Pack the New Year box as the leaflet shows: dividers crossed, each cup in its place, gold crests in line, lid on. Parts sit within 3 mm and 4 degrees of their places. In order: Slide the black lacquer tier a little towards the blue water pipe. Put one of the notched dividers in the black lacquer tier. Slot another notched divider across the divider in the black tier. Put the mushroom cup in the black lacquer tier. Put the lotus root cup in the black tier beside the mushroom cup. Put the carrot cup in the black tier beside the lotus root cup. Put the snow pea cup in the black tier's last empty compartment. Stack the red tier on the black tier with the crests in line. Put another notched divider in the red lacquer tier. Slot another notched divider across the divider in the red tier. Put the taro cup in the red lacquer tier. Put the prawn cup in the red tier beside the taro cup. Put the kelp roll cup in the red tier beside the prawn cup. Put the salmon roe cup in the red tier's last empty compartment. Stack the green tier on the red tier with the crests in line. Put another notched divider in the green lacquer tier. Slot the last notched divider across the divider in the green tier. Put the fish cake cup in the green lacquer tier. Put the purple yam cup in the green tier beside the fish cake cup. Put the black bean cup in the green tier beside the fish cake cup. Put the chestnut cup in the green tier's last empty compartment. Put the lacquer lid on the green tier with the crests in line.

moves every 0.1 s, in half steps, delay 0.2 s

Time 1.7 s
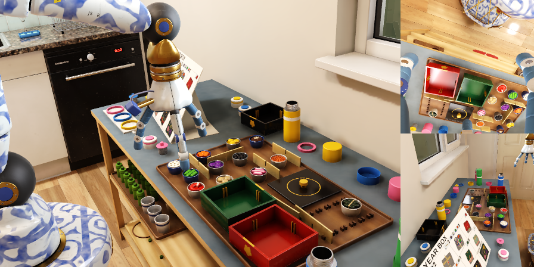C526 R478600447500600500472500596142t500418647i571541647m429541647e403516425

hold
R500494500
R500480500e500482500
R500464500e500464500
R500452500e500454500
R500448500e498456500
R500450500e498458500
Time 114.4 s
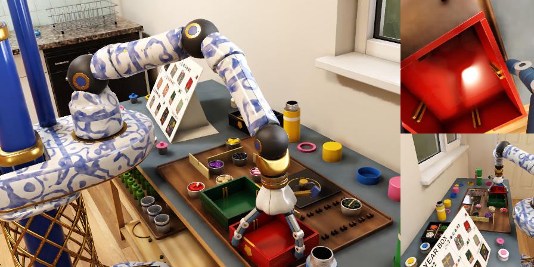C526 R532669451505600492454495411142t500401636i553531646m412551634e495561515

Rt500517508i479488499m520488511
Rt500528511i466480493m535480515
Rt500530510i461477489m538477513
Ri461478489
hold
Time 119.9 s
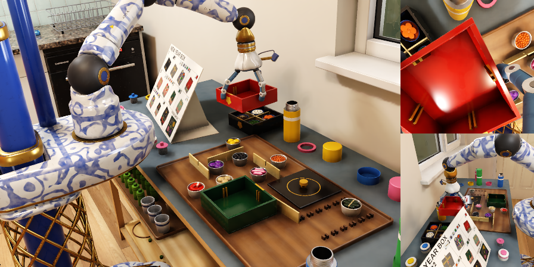C526 R532633600506599491453495412142t500407638i544525648m417548636e453544598

R500550600t502525509
R501552598t502525509
R502548590t502525509
R501540575503500497500t502525509
R501526549t502525509i466479490
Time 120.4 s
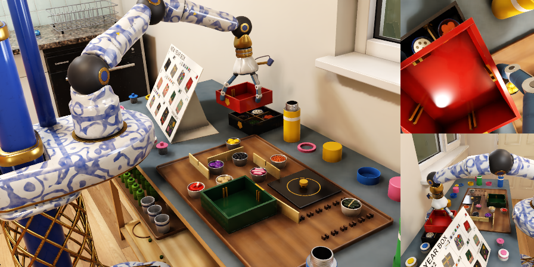C526 R532648629505599491453495412142t500407638i544525648m417548636e457562604

R501508522t502525509
Rt502525509
Rt502525509
Rt502525509
Rt502524509m531477513
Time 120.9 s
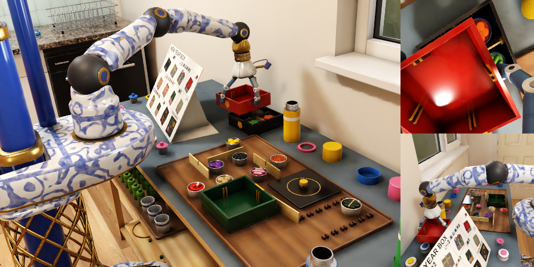C526 R532651635507599492453496412142t500407638i544525648m417548636e458566605

R503498497t502524509
R515500486t502524509
R530500475498498499500t502525508i466480490m531477512
R537500467499498497500t502525508
R538502465t502525508
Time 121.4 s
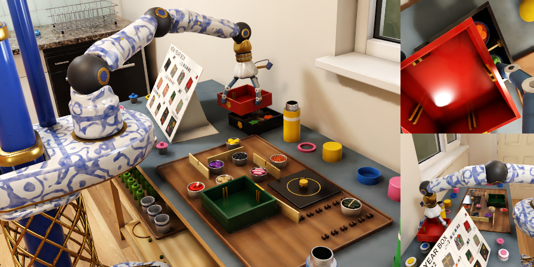C526 R535651633507599492453496412142t500407638i544525648m417548636e460567604

R532506469501500498500t502524509
R528512476499500497500t502524509
R515514486t502525509
R506514496t502525509
R500512500t502525509
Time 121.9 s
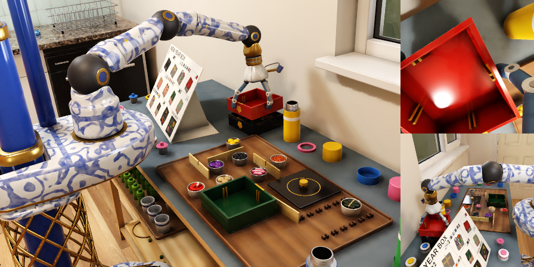C526 R543654626509599491454496411142t500407638i544525648m417548636e465569601

R498510499t502525509
R496506501t502525509
R496502501t502525509
R497500501501500503500t502525509m530478512
R500502500t502525509
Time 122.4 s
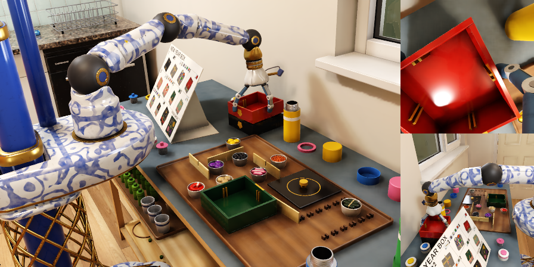C526 R543657626509599491454496411142t500407638i544525648m417548636e465571601

R501504498502500505500t502525509
R501504498502500505500t502525509
Rt502525509
Rt502525509
Rt502525509
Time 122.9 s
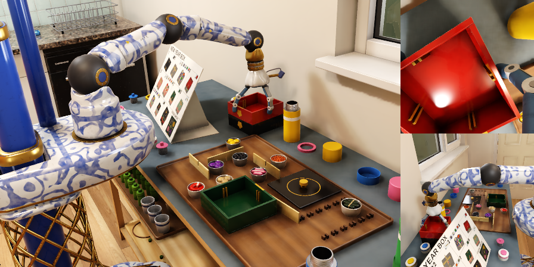C526 R543658626506600492454496411142t500407638i544525648m417548636e467572600

Rt502525509
Rt501517508i474485494m522483511
R500500500t501506503i491495499m507495505
Rt500499500i501500500m499500500
Ri501501500m499501500
Rt500499500i501501500m499500500
Rt500499501i501501500m499500500
Ri506504500m495502498
Ri516510499m491505494
Rt500498498i524514498m490505493
R500500500t500494494i529517491m495503496
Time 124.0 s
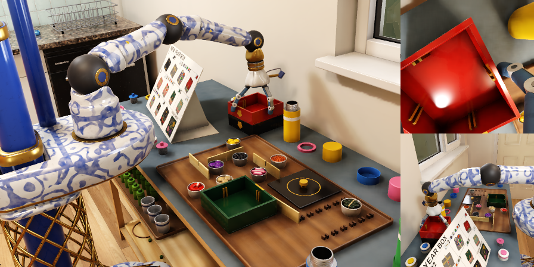C526 R543658626506600492454496411142t500402637i553530648m409553632e467572600

Rt500494493i525515486m499500499
Rt500498498i517510488
Rt500502501
R500498500
hold
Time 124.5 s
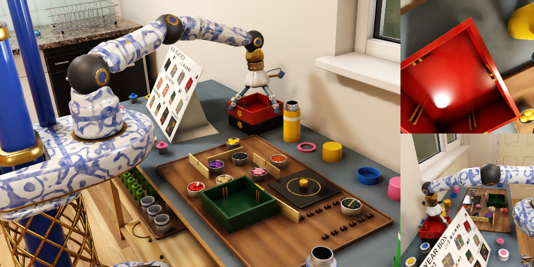C526 R543658626506600492454496411142t500397632i586550635m404555629e467572600

hold
Rt500500501
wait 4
Rm501500501
Rm503499502
Rm504498503
Rm504498503
R500492500m504498503
R500482500m504498503
R500468500m503498502
R500460500
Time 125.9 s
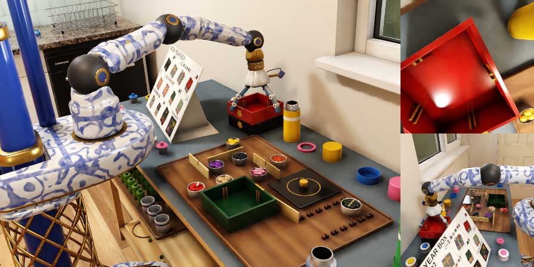C526 R543656626506600492454496411142t500399634i587550634m411552633e467571600

R500454500e493484502
R498454499e493482502
R498470499
hold
hold
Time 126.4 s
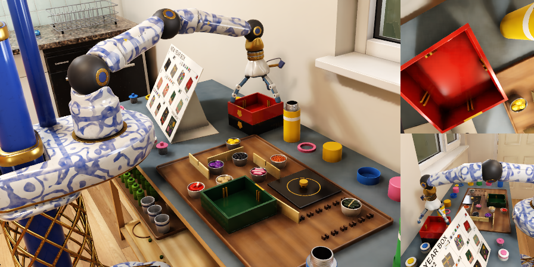C526 R543646626506600493454496411142t500399634i587550634m412551634e466566600

hold
R480492497499482502500t500504503i497498503m502499501
R455484496499460502500t500510507i492495507m506496505
R427474495501440503500t500513509i490494508m510495507
R413468494501426503500t500512508i489494508m511494508
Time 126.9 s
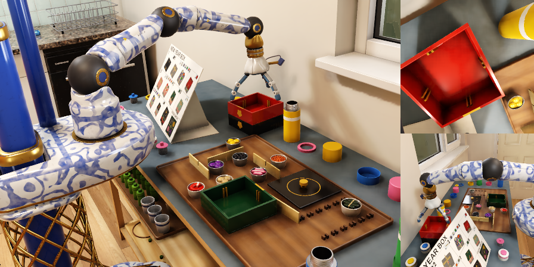C526 R539644625506600493466496406142t500403637i584549637m414549636e461561601

R407466492501420503500t500510506i490494507m511494508
R411468494499424504500t500509504i490494505m509494506
R428476493499438504500t500508502i490494503m509494504
R451482495499456504500t500506501i491495501m510494502
R474490497499476502500t500504500i490494500m510494500
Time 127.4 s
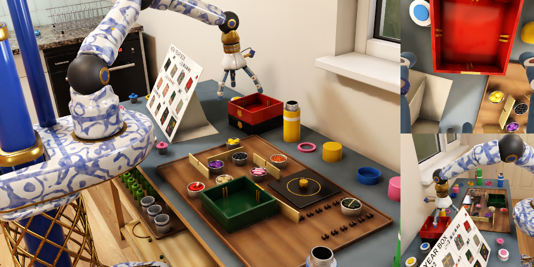C526 R518637624507600499525497403142t500419647i570540646m428541646e444538599

Rt500504500i491495500m510495500
Rt500507499i491495499m509495499
Rt500509500i491495500m510495500
Rt500509500i490494500m510494500
Rt500509500i489494500m511494500
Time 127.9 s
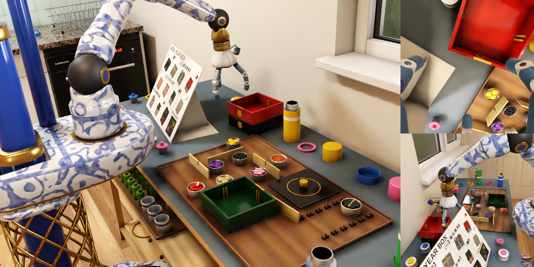C526 R513636624507600500540497408114t500431647i554531647m445532647e442535597

Rt500508500i490494500m510494500
Rt500508500i490494500m510494500
Rt500509500i490494500m510494500
Rt500509500i490494500m510494500 B500498500
Rt500510500i489494500m510494500 B499491500
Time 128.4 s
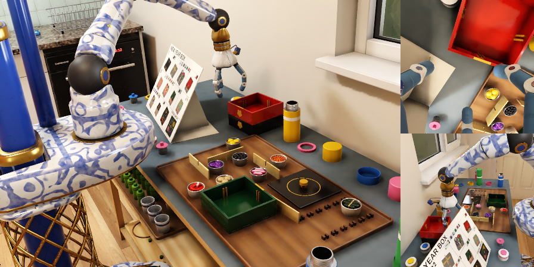C526 R513636624507600500540497408081t500444647i538522647m461523647e442535597

Rt500510500i489494500m511494500 B497481500
Rt500512500i489494500m511494500 B496471500
Rt500512500i489494500m511494500 B495462500
Rt500512500i489494500m511494500 B494454500
Rt500513500i495497500m507496500 B492448500
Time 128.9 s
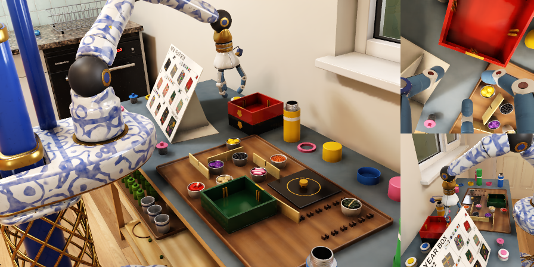C526 R517636615507600499539497408049t500459647i524514647m475515647e446535587

Rt500513500i495497500m505497500 B492444500
Rt500513500m503498500 B492443500
Rt500503499i494496498m506496498 B493445500
Rt500510495i485491492m516491492 B493448500
Rt500502499i499500499m501499499 B493453500
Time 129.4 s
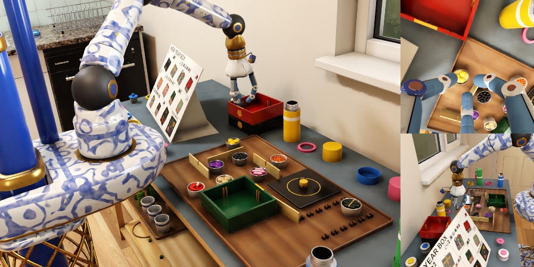C526 R526636589507600500539497408022t500479647i515509647m484509647e456535560

Rt500508498i494497497m506497497 B494460500
Rt500511496i490494494m510494494 B495469500
R499500502t500512495i487492492m513492492 B497479500
Rt500495503i509505504m492505504 B499489500
Rt500493504
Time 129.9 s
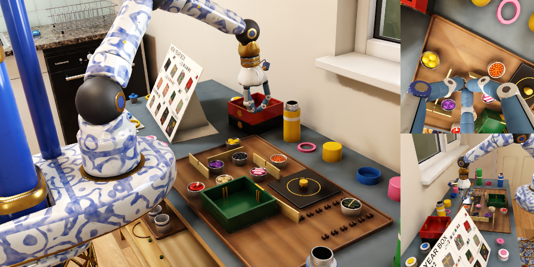C526 R534636568507600500539497408000t500490643i506502642m494502642e463535542

Ri508506504m492506504
hold
hold
hold
hold
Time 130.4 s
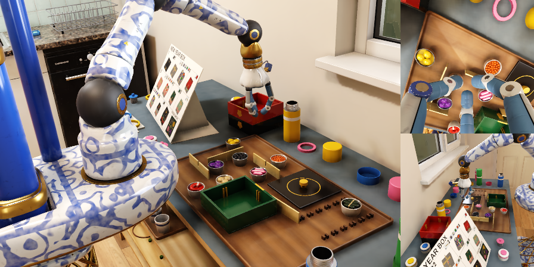C526 R534636567507600500540497408017t500483646i514508646m486508646e463535541

R477508498500480500500
R451516495499456502500
R424524494499434504500
R407532494499420504500
R396536493499410504500
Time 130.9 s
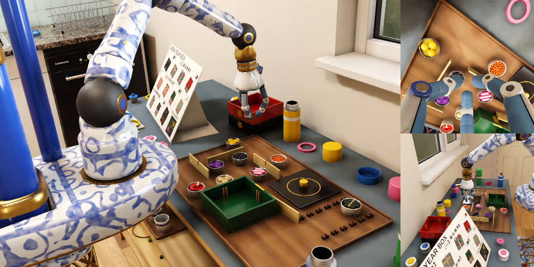C526 R523640567505600501569497428017t500483646i514508646m486508646e460531538

R392534493499408504500
R392536493497408503500
R392536493495408502500
R396534493495410502500
R405532493497416503500
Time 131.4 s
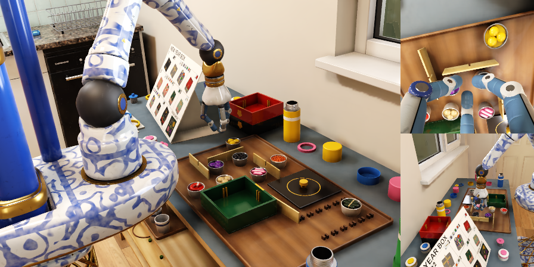C526 R497648565502600502600498494017t500483646i514508646m486508646e454523532

R424526494497432503500
R446518497497452503500
R470508500497474501500
R490502499
hold
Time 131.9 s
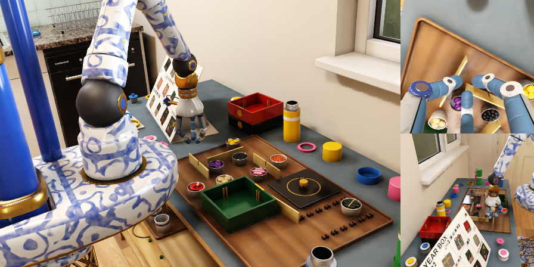C526 R479654564500600500589500546017t500483646i514508646m486508646e452522532

hold
R508516484
R511532468502502501500
R515540465
R511542470499502502500
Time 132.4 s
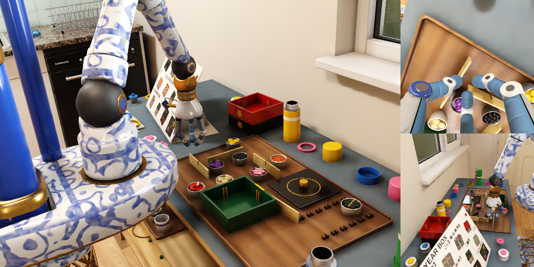C526 R481658560500600500589500546017t500483646i514508647m486508646e455523532

R507544481499502502500
R503542492
R501532498
R500522500
hold
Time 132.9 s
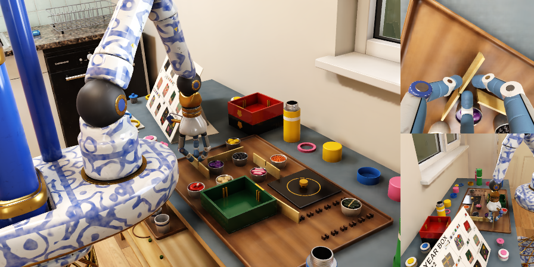C526 R482668556499600500589501545017t500483646i514508647m486508646e462529536

hold
hold
R500500500t500505500i496498500m504498500
hold
Rt500505500i496498500m504498500
Rt500505500i495497500m504498500
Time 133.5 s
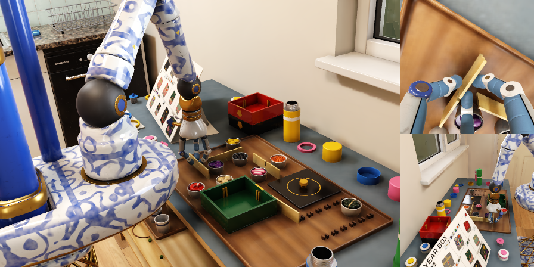C526 R482669556499600500589501545011t500487647i512507647m488507647e463530536

Rt500500499m504497500
Rt500499500i500500499m505497500
Ri501500499m505496499
Rt500502499i498498499m502499499
Rt500513493i484491491m513492490
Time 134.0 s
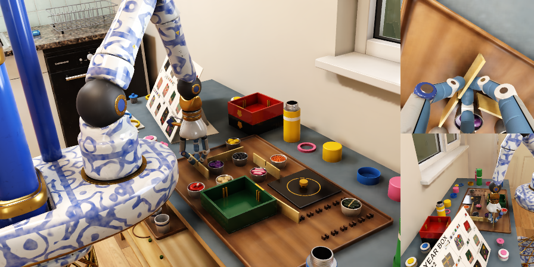C526 R482669556499600500589501545006t500487647i509506647m492505647e463530536

Rt500523486i473484480m524485480
Rt500529481i467481470m531481470
Rt500527482m531482470
Ri470481471
Ri470481471
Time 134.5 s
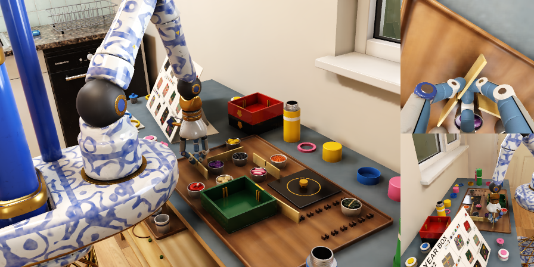C526 R482669556499600500589501545000t500490646i505504645m495504645e463530536

R500496500
R500488500
R500476500
R500464500
R501458498
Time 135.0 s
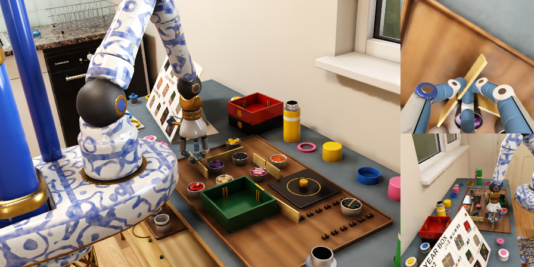C526 R482668556499600500589501545000t500490646i505504645m495504645e462528535

R501456498
R500464500
hold
hold
hold
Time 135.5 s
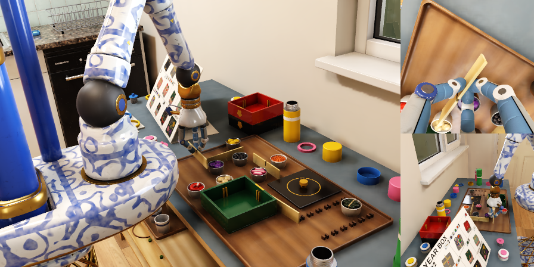C526 R482658556499600500589500545000t500490646i505504645m495504645e458522530

hold
hold
R528486499
R556474497500498500500e510494489
R580464495500496500500e520494486
R591460496498496499500e528496482
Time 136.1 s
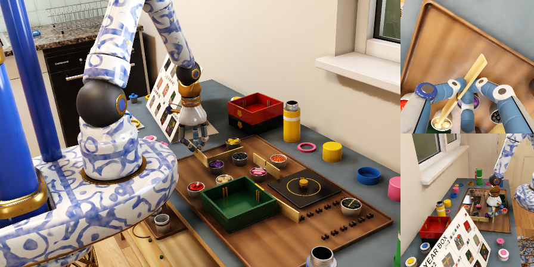C526 R486656556499600500589501545000t500490646i505504645m495504645e459522529

R596458494498496499500e532498482
R598458495
R598458495498496499500
R597458497
R595456496501496498500
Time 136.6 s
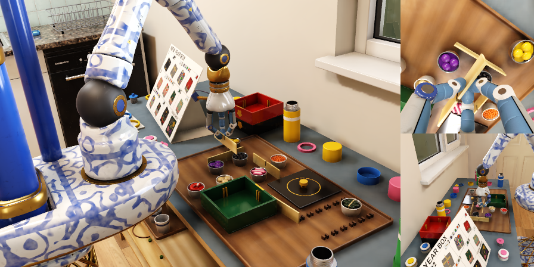C526 R510646555499600499588501548000t500490646i505504645m495504645e467522525

R596458494501496498500
R596458494498496499500
R593458495498496499500
R577466498
R560474498501498498500
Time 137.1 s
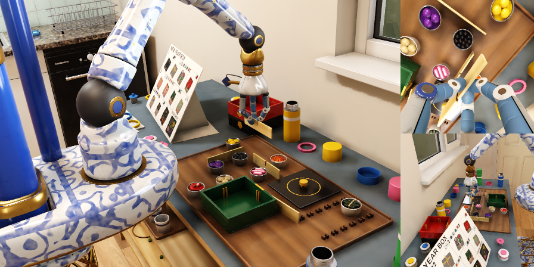C526 R535635554499600498586502551000t500490646i505504645m495504645e478526523

R532486499
R511494498
R500498500
hold
hold
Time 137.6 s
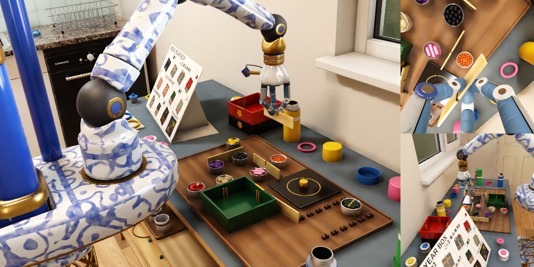C526 R545630554500600499585501553000t500490646i505504645m495504645e482529522

hold
R499500502
hold
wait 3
B500504500
B501510500
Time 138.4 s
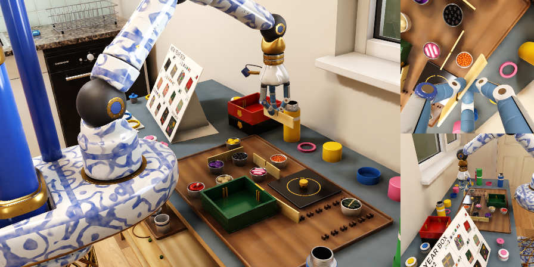C526 R545630554500600499585501553000t500490646i505504645m495504645e481529522

B502518500
B503525501
B503532501
B503539501
B504544500
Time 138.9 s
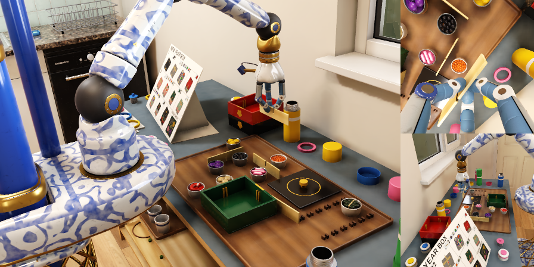C526 R541630565500600499585501553000t500490646i505504645m495504645e477529532

B504548501
B505552501
B505555501
B505557501
B505558501
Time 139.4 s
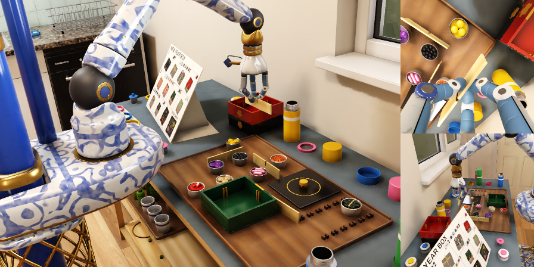C526 R530630590500600499585501553000t500490646i505504645m495504645e467529556

B505557501
B505556501
B505555501
B505551501
B505547501
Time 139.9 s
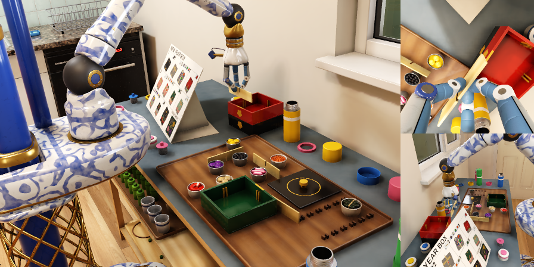C526 R518630618500600499585501553000t500490646i505504645m495504645e455529583

B504542501
B503537500
B502530500
B502523500
R501500498 B502515500
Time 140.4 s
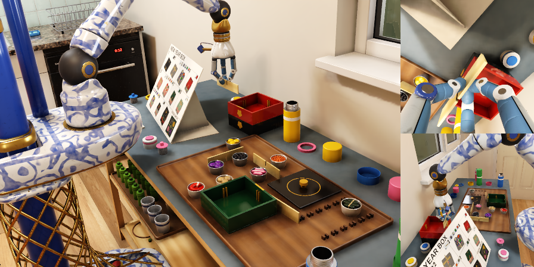C526 R509630636500600499585501553000t500490646i505504645m495504645e446529603

B501508500
hold
hold
hold
hold
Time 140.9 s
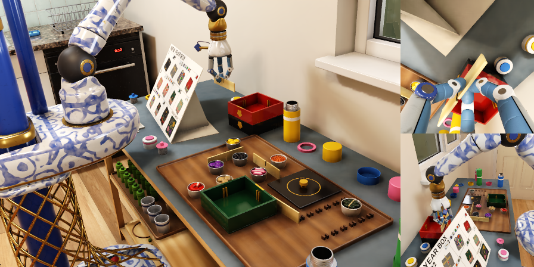C526 R508630639500600499585501553000t500490646i505504645m495504645e445529607

hold
R522510498
R548522497500498500500
R570534494
R582538492500496500500
R584538493
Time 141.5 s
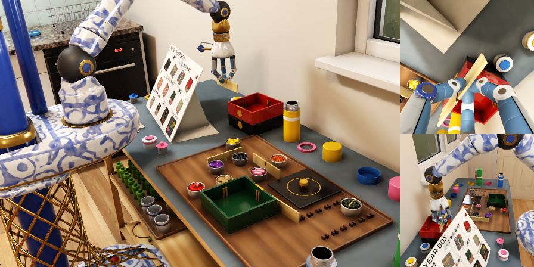C526 R515633639500600499584501554000t500490646i505504645m495504645e451535608

R584538493499496497500
R569534493
R551526495501498498500
R529512498
hold
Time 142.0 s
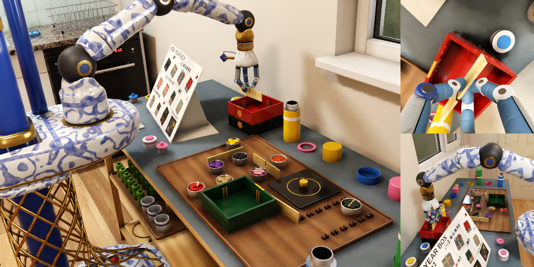C526 R536643637500600498583502556000t500490646i505504645m495504645e465555607

hold
hold
hold
hold
R503500499
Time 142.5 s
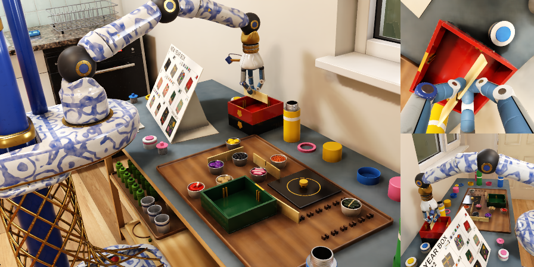C526 R537644637500600498582501557000t500490646i505504645m495504645e466556606

hold
hold
hold
R496506500493500495500
R494512500488500493500
R494514500489500494500
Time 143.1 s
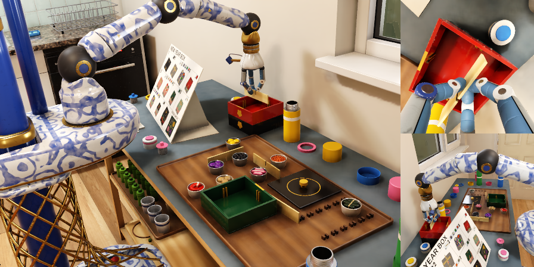C526 R537644636501600497583501556000t500490646i505504645m495504645e466556607

R498514499
R497510503500500500500
R495506507504500501500
R497506503507500505500
R503506497511500506500
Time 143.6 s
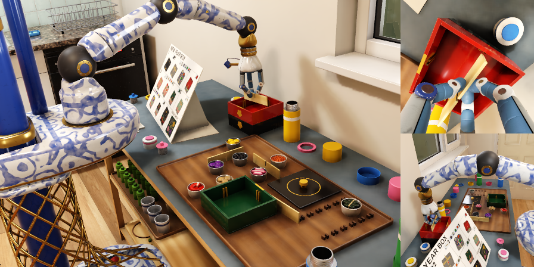C526 R536648637503600493583501556000t500490646i505504645m495504645e464557609

R503506497509500505500
hold
hold
hold
R500502500
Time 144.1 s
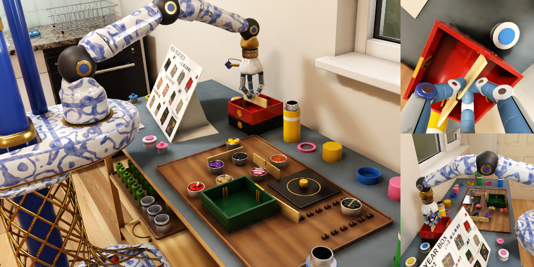C526 R536649637500600498582501557000t500490646i505504645m495504645e466558607

R498506499502502501500
R499512497
R501516498
R500512500
hold
hold
